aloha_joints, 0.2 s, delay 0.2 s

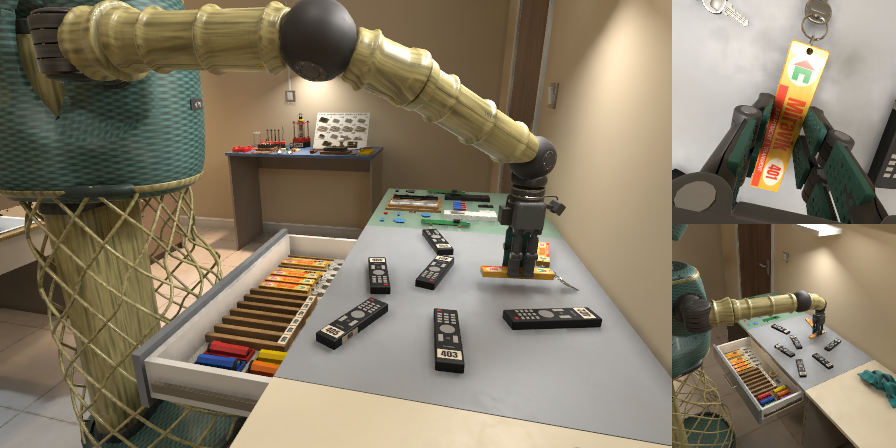R joints 90 18 56 54 -69 -63 32, 967 -167 855, 1 0 -100, -2 -100 0, 30. Torso joints 760. Base. Camera 677 -1004 1214, -12 94 -31, 99 12 -1
[1.577, 0.322, 0.979, 0.946, -1.197, -1.101, 0.557, 0.27, 0.760, 0.000, 0.000, 0.000]

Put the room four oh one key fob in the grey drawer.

[1.699, 0.366, 0.962, 1.179, -1.218, -1.108, 0.717, 0.19, 0.760, 0.000, 0.000, 0.000]
